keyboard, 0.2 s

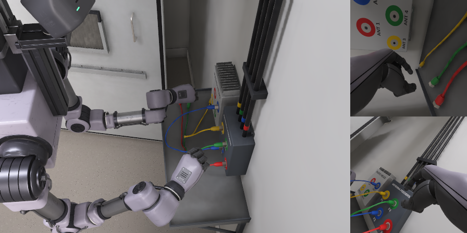R 65 937 564, 53 56 64, 30 -83 47, 13, tips 15 27 125, 22 67 126, 5 43 74, -11 40 66, -27 38 59. L 50 1125 1000, 18 67 72, -98 18 8, 13, tips 15 -27 124, 22 -66 125, 5 -43 74, -11 -40 66, -27 -37 60. Base. Camera 1211, -1 79 62, 100 1 0

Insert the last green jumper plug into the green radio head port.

L> a1 f22 w12 q2 x1
